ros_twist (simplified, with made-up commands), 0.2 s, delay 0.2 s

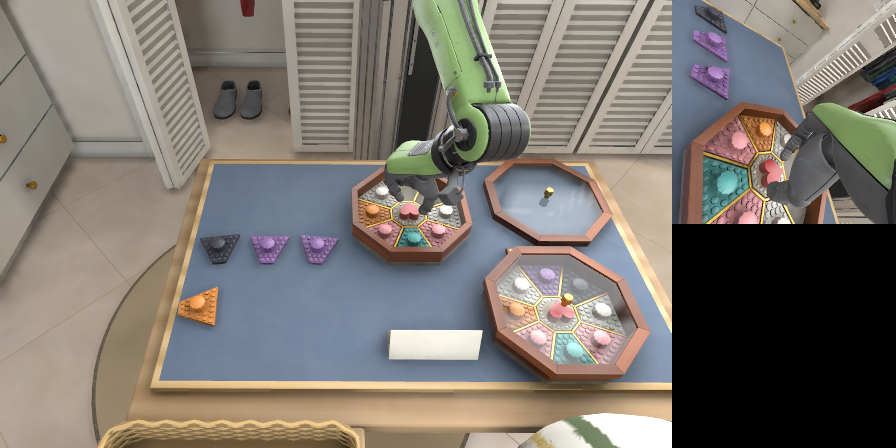R 375 -313 61, -4 18 -98, -91 -42 -4, 18, tips 16 23 124, 16 68 125, 7 45 62, -10 43 56. Base. Camera 795 -650 604, -59 29 -75, 43 90 1

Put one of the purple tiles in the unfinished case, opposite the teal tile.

twist: {linear: {x: -0.039, y: -0.223, z: 0.045}, angular: {x: 0.03, y: -0.24, z: 0.84}}
gripper: {position: 0.022}
thumb: {thumb_x: 0.000, thumb_y: 0.000, thumb_z: 0.000}
index: {index_x: 0.000, index_y: 0.007, index_z: 0.000}
middle: {middle_x: 0.000, middle_y: 0.000, middle_z: 0.015}
ring: {ring_x: 0.000, ring_y: -0.008, ring_z: 0.021}
cmd_vel: {linear: {x: 0.000, y: 0.000}, angular: {z: 0.00}}
